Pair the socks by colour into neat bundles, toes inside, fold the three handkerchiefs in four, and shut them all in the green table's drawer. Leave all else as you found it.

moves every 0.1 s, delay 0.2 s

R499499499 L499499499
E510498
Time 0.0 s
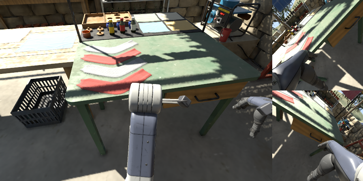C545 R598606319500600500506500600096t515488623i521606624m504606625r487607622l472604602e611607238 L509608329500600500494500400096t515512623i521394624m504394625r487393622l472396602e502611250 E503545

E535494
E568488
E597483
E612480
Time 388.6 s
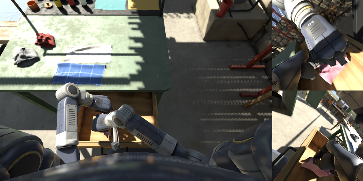C564 R459676280496600500400496500000t515537625i521550626m505552626r487548622l472549609e555630244 L459676303496600500400496500000t517459623i523446627m504450625r488453621l472451609e445629233 E500564

R518509499500500504500 L519509499501500504500
R518508499500500503500 L519507499500500504500
R518507499500500503500 L518506499500500504500
R517506499500500503500e523492511 L516506499500500503500
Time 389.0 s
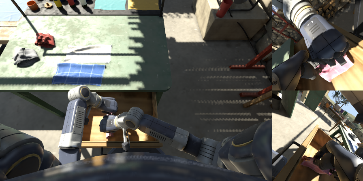C564 R466681280490600500400490499000t515537625i521550626m505552626r487547622l472549609e570628255 L466681303488599500401488500000t517459623i523446627m504450625r488453621l472451609e443629232 E500564

R515506499500500502500e519493507 L514506499500500503500
R513505499500500502500 L514505499501500503500
R512504499500500502500 L513504499501500503500
R511504499 L511503500
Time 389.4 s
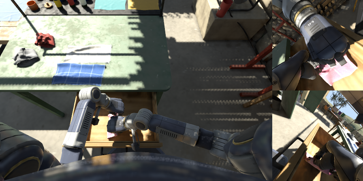C564 R472683280487599500401487500000t515537625i521550626m505552626r487547622l472549609e577625259 L472684303483599499401483500000t517459623i523446627m504450625r488453621l472451609e442629232 E500564

R509503499500500501500 L509502500500500502500
R505502499 L505501500
hold
L500500499
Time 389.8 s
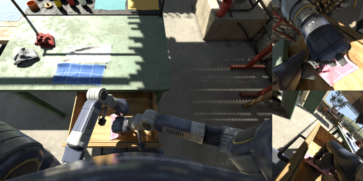C564 R477685280484599500401484500000t515537625i521550626m505552626r487547622l472549609e583622262 L477685303479598500402479500000t517459623i523446627m504450625r488453621l472451609e441629234 E500564

R500499499
hold
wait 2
R504501499 L504501499500500501500
R508503499500500501500 L508503499500500502500
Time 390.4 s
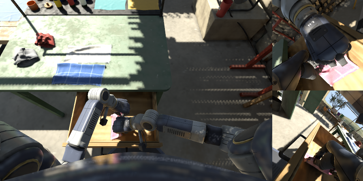C564 R477685280484599500401484500000t515537625i521550626m505552626r487547622l472549609e584622262 L477685303479598500402479500000t517459623i523446627m504450625r488453621l472451609e441629234 E500564

R510505499500500502500 L510504500500500503500
R512506499 L512505500501500503500
R513506499500500501500 L514506500501501503500
R513507499500500502500 L514507499500500504500
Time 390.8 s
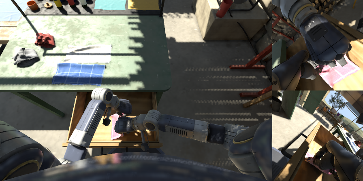C564 R481687280483599500401483500000t515537625i521550626m505552626r487548622l472549609e588619265 L481687303476597500403476500000t517459623i523446627m504450625r488453621l472451609e441629236 E500564

R514509499 L514508499500500504500
R514510499 L514510500500500503500
R513511499 L514511500500500503500
R513511499e505490513 L514511499501500504500
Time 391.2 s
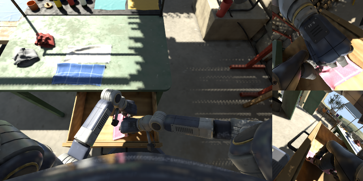C564 R486690280481598500402481499000t515537625i521550626m505552626r487548622l472549609e591616268 L486690303471596500404471500000t517459623i523446627m504450625r488453621l472451609e442630239 E500564

R513512499e503489518 L512512499501500504500
R511512498e499487527 L511512499500500503500
R509511498e494485535 L509511500500500502500
R508510500e495491520 L507509500
